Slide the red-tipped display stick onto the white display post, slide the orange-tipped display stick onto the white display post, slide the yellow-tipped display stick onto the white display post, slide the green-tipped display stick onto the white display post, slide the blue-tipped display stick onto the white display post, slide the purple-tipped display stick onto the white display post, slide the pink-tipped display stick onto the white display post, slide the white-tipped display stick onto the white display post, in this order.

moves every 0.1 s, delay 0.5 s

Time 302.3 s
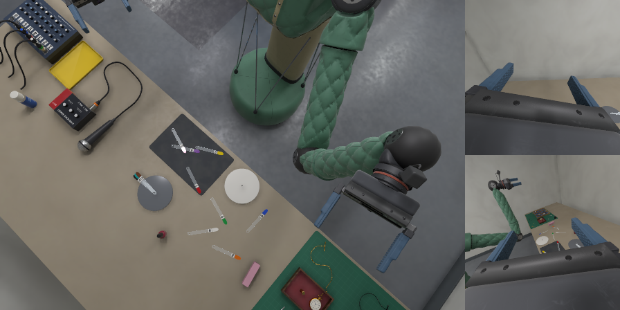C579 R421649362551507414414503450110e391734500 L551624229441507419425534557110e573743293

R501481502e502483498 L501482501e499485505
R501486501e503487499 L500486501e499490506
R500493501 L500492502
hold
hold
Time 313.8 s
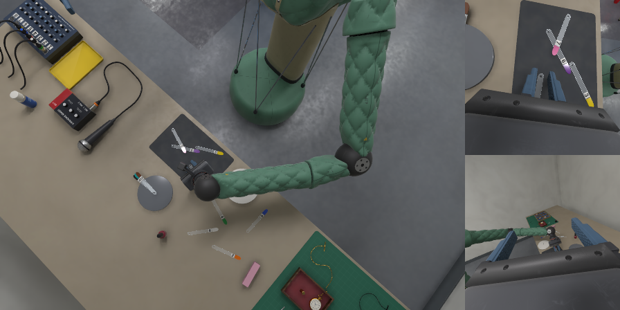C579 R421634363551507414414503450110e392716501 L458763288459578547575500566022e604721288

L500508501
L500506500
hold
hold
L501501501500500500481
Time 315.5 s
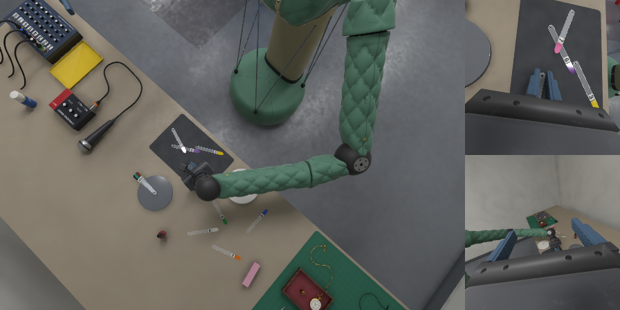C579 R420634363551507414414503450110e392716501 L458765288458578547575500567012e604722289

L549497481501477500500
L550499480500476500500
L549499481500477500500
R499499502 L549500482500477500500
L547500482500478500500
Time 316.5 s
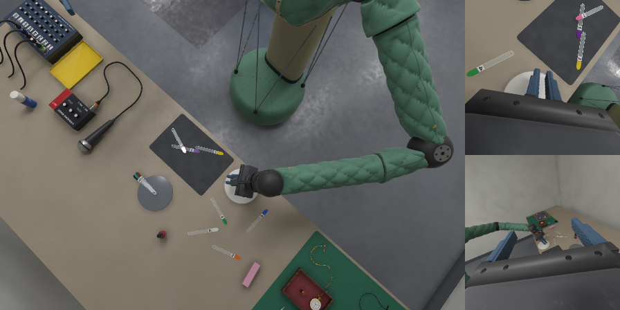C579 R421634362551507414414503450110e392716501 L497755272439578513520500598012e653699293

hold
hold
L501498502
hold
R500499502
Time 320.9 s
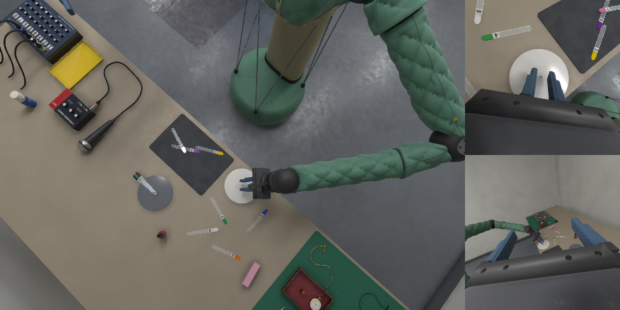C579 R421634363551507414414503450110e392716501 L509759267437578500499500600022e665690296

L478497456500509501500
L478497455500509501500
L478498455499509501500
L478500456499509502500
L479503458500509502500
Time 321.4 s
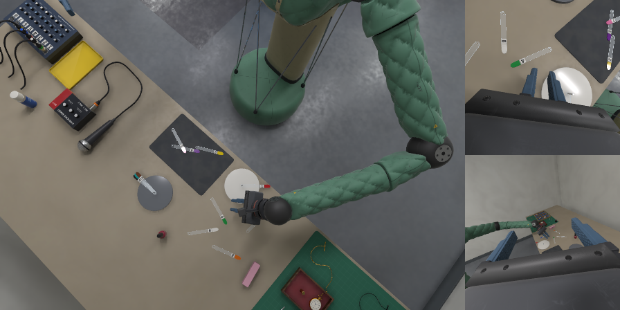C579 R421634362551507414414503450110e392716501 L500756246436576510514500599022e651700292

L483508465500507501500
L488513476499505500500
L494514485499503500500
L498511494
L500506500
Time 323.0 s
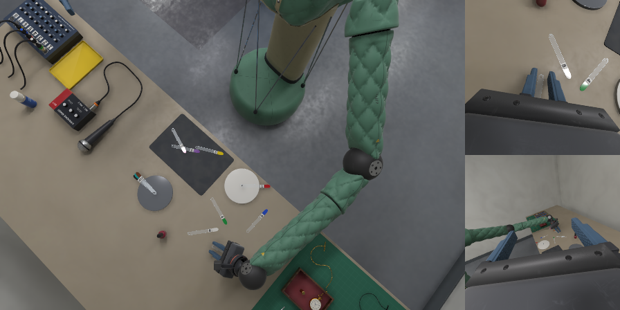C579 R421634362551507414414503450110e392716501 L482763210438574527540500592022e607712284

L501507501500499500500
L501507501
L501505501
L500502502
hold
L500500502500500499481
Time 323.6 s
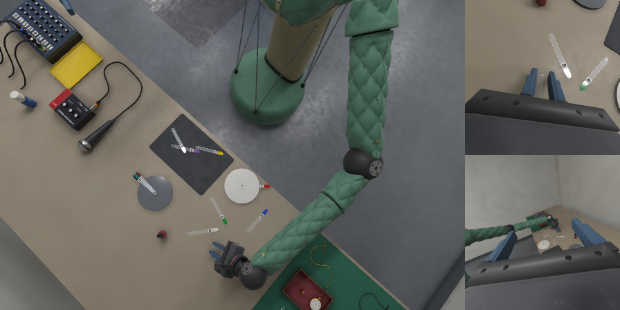C579 R421634362551507414414503450110e392716501 L483764209438574527540500592022e607712284

hold
hold
hold
hold
hold
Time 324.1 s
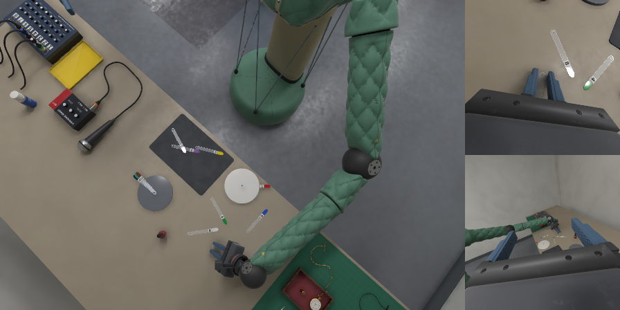C579 R421634362551507414414503450110e392716501 L483767209437573526539500592019e607713284

L500494502
L501487503
L504476509500499500500
L509469518500497501500
L515473531500494501500
L520481541500492500500
L522490546500492500500
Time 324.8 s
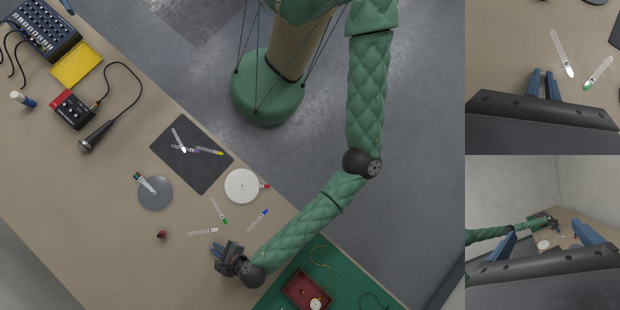C579 R421634362551507414414503450110e392716501 L483766209438574526539499592012e607713284

L522495548500491501500
L522498548501491501500
L523499549501491500500
L523499547501492500500
L523499548500491500500
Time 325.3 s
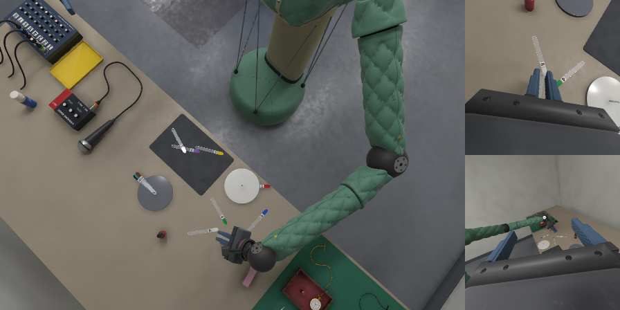C579 R421634363551507414414503450110e392716501 L488755221436574521531500595012e625708286

L522499546500492500500
L521500545500492500500
L517501537501493500500
L513503528501495500500
L507506517
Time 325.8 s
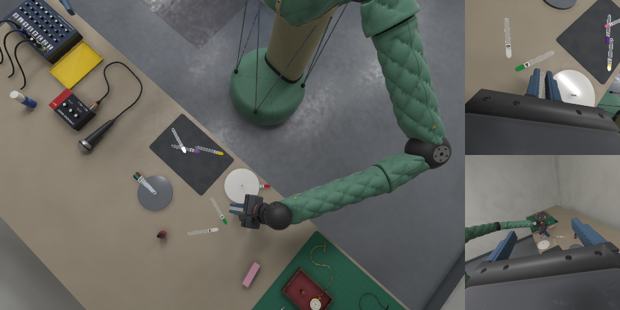C579 R421634362551507414414503449110e392716501 L501755248433574509514500599012e652699292

L503507507500499500500
L501504502
hold
hold
hold
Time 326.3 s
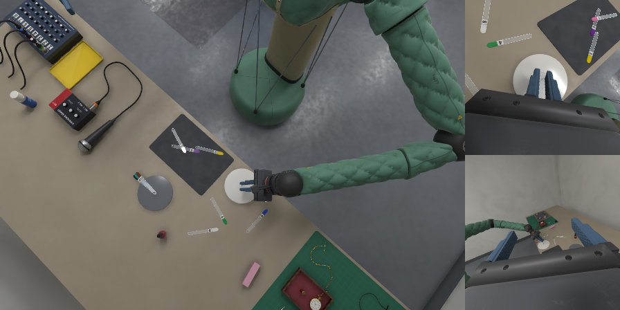C579 R421634363551507414414503450110e392716501 L510756267433574501501499600012e666687296

hold
L500499501
L500501501
L500502501
L500502501
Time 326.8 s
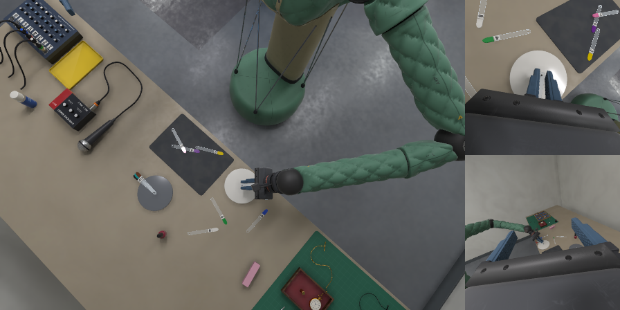C579 R421634362551507414414503449110e392716501 L510758268433574501501499600012e667687296

L500502501
L500503502
L500503502
L500503501
L500503501
L501503501
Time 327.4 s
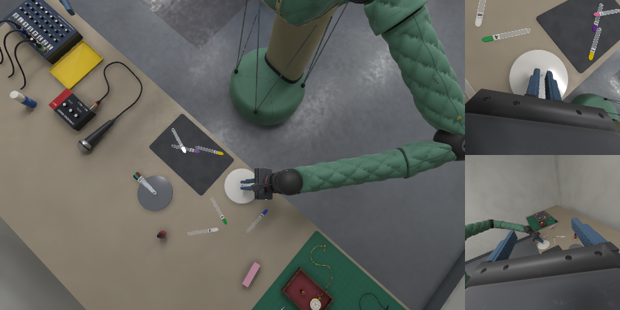C579 R421634362551507414414503450110e392716501 L510759267433574501501499600012e667688296

L501503501
L501504501
L500504502
L500503502
hold
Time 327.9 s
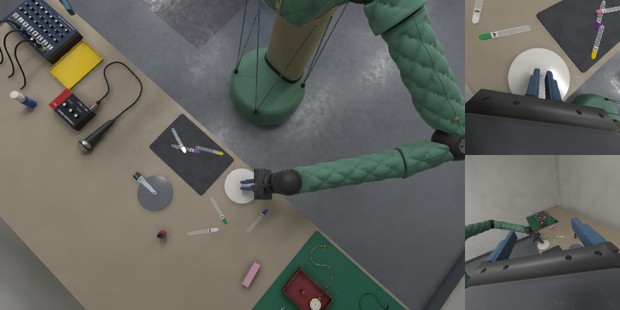C579 R421634362551507414414503450110e392716501 L510762267433574501501499600012e666690297

hold
hold
L500499501500500500510
hold
hold
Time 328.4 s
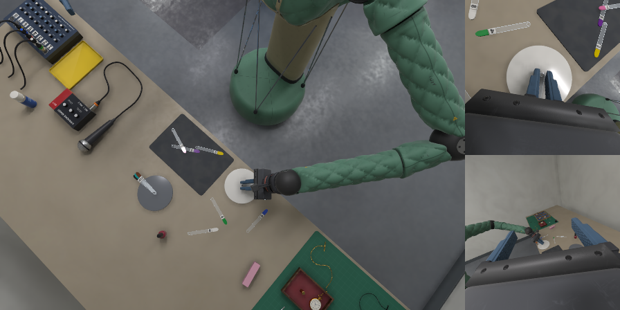C579 R421634362551507414414503450110e392716501 L510764268433574501501499600012e666691297

hold
L500495501
L500491501
L501486501
L501482502
L495481507499501500500
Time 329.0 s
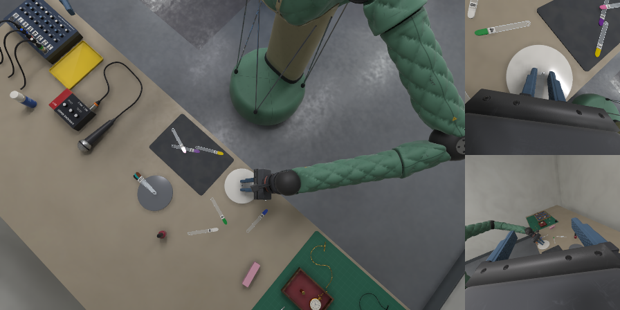C579 R421634362551507414414503450110e392716501 L510765267433574501501499600022e666691297

L484483515499503499500
L473489525500504499500
L465494532500505498500
L460497538500507497500
L460498538499507497500
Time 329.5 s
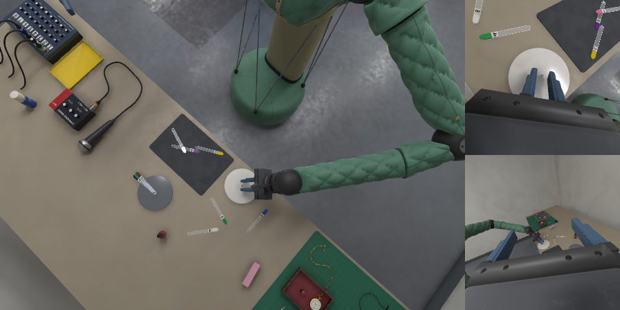C579 R421634362551507414414503450110e392716501 L510760267433574501501499600022e667689297

L460498539499507498500
L461498539499506498500
L460500539500506497500
L462502536500506497500
L469506530499506498500
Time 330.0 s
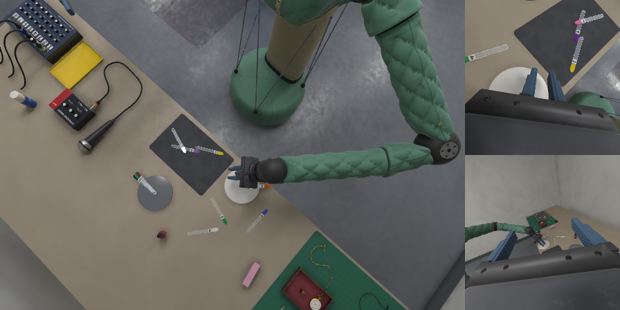C579 R421634362551507414414503449110e392716501 L496756280435576506509499600022e656700295

L477511523499504499500
L485514516
L494512507500501500500
L500508502
hold
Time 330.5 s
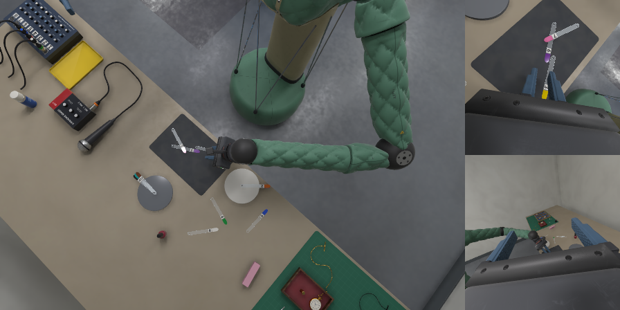C579 R421634363551507414414503450110e392716501 L475756299440579513520499598022e634717293

hold
hold
hold
hold
L501499500
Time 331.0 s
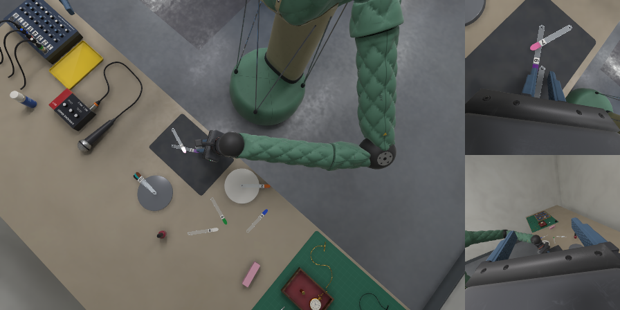C579 R421634363551507414414503450110e392716501 L468763306442580515524500597022e626724295

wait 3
L501503500500500500497
L501508500500499500497
L501508501
L501506501
hold
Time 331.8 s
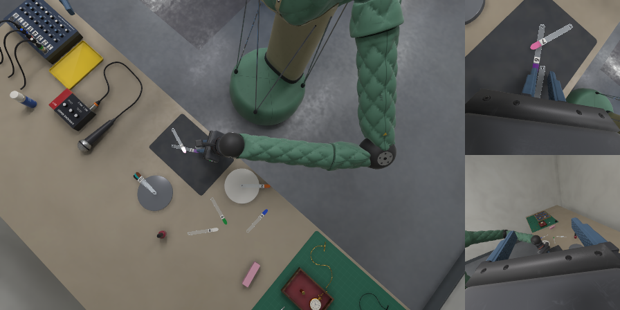C579 R421634363551507414414503450110e392716501 L468763306442580515524500597022e626724295

hold
L500500500500500500481
hold
hold
hold
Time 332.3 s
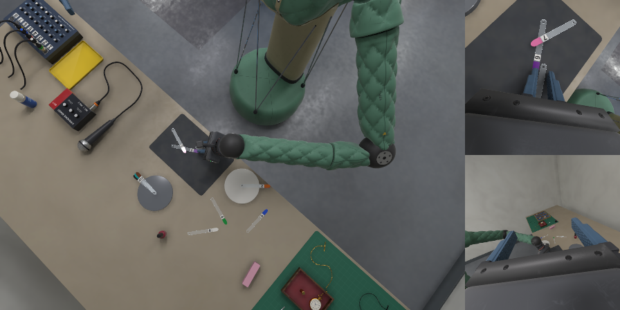C579 R421634363551507414414503450110e392716501 L468766306441580514524500597019e627725296

hold
L501500501
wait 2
L501495501
L501491501
L505491499
L510495498
L512499498
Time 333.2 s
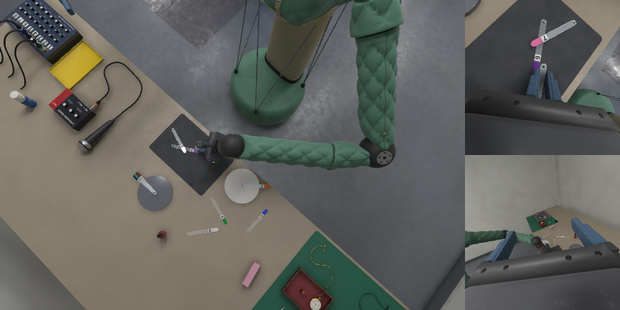C579 R421634363551507414414503450110e392716501 L468766306441580514524500597012e627725296

L511501498
L507503499
L503504500
L501503501
L500501501
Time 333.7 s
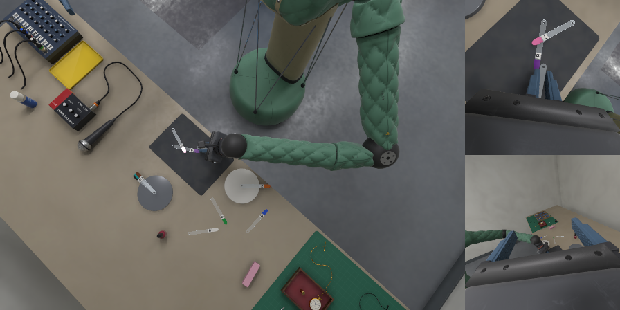C579 R420634363551507414414503450110e392716501 L470764305441580514524500597012e629723295

hold
hold
hold
hold
hold
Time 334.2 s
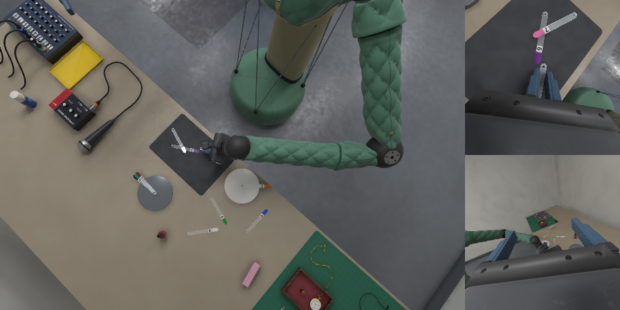C579 R421634363551507414414503450110e392716501 L473766304441580514524500597012e631722296

L500499501
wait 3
L501498501500500500510
L501499501500500500508
L500499501
hold
L497494502
L493485503
L490484503
L491494503
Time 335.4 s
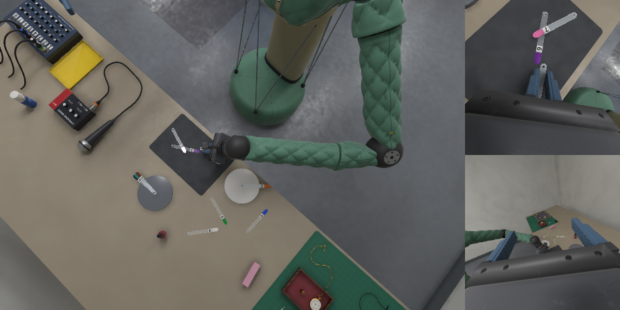C579 R421634363551507414414503450110e392716501 L473766304441580514524500597022e631722296

L494501503500500500503
L498501502
hold
hold
hold
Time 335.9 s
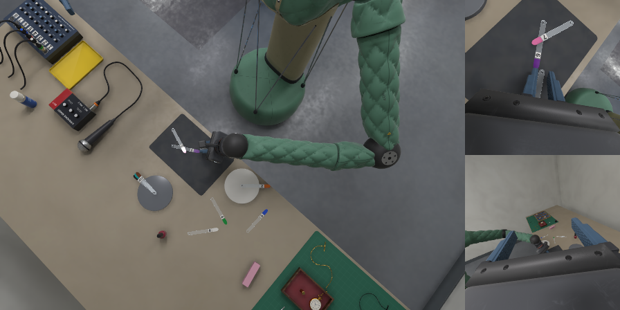C579 R421634363551507414414503450110e392716501 L470762305441580514524500597020e629723295

hold
L500504501499500500497
L500508501
L500508501500500500500
L501505500
L501502501
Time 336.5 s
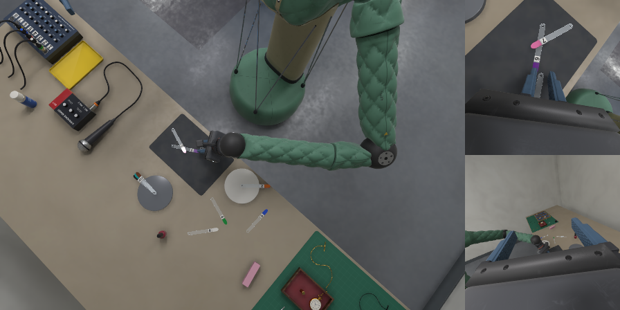C579 R421634363551507414414503450110e392716501 L468763306441580514524500597023e627724295

hold
L501501501500500499480
hold
hold
L500501500
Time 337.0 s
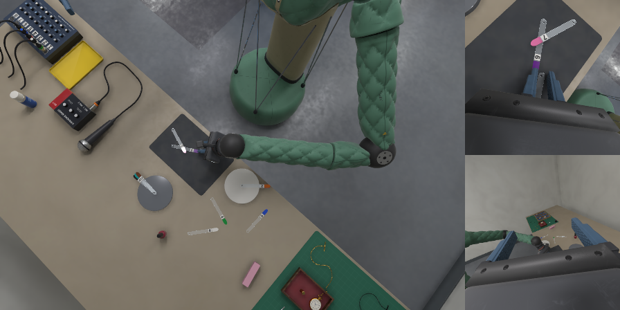C579 R421634363551507414414503450110e392716501 L468766306441580514524500597020e627725296

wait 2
L500495500
L502488499
L507477493500499501500
L516471487500498501500
L527474477500496500500
L535484469500495500500
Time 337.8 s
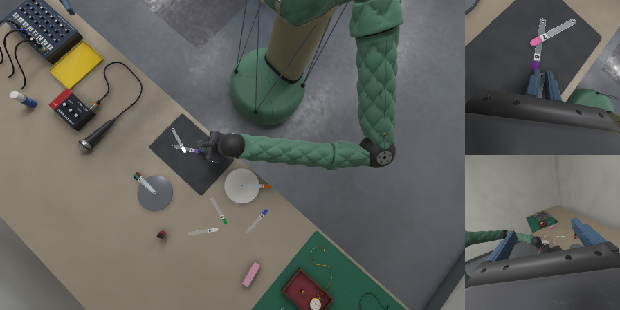C579 R421634363551507414414503450110e392716501 L468766306442580514524500597012e627725296

L539492465500494500500
L541497462500494500500
L540499463500494500500e533470500
L540499463500494500500
L539499465500494500500
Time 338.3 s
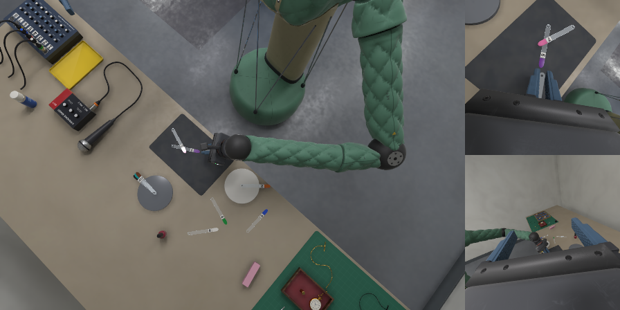C579 R420634363551507414414503450110e392716501 L473757302441580513521500598012e633718293

L536500468500495500500
L531502473499496500500
L524504479499496499500
L513506488
L505506496500499500500
